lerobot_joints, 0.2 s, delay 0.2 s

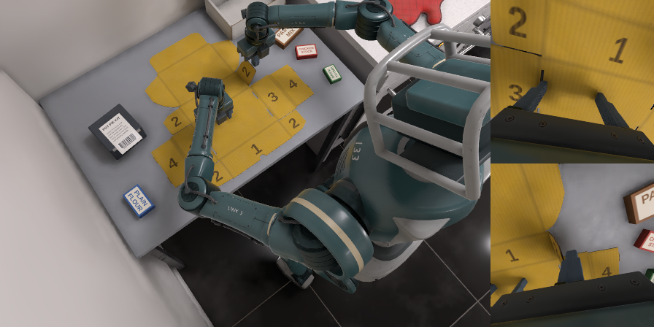R joints 79 15 -91 58 -97 82 -130, 576 -106 71, 1 -1 -100, -10 -99 1, 0. L joints 59 23 -70 76 61 -89 43, 518 117 15, 1 0 -100, -9 -100 0, 92. Torso joints 423. Base. Camera 61 411 1121, 25 -23 -94, -67 -74 1
{"right_j1.pos": 79.4, "right_j2.pos": 15.4, "right_j3.pos": -90.7, "right_j4.pos": 58.3, "right_j5.pos": -97.4, "right_j6.pos": 82.0, "right_j7.pos": -130.5, "right_grip.pos": 0, "left_j1.pos": 59.4, "left_j2.pos": 22.5, "left_j3.pos": -70.4, "left_j4.pos": 75.5, "left_j5.pos": 61.0, "left_j6.pos": -88.8, "left_j7.pos": 43.1, "left_grip.pos": 83, "t1.pos": 423.4, "forward.pos": 0.0, "left.pos": 0.0, "turn_left.pos": 0.0}

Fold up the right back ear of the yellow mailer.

{"right_j1.pos": 75.2, "right_j2.pos": 10.6, "right_j3.pos": -85.2, "right_j4.pos": 53.0, "right_j5.pos": -93.6, "right_j6.pos": 72.8, "right_j7.pos": -133.4, "right_grip.pos": 0, "left_j1.pos": 58.2, "left_j2.pos": 22.4, "left_j3.pos": -71.1, "left_j4.pos": 74.2, "left_j5.pos": 60.9, "left_j6.pos": -87.6, "left_j7.pos": 42.2, "left_grip.pos": 84, "t1.pos": 422.0, "forward.pos": -0.2, "left.pos": 0.0, "turn_left.pos": 0.0}
